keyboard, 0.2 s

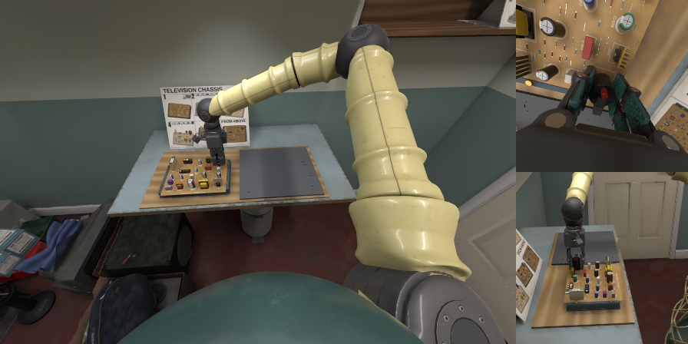R -176 559 626, 0 100 0, -7 0 100, 32. Camera 628, 0 72 70, 100 0 0

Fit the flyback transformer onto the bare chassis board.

> a1 x9
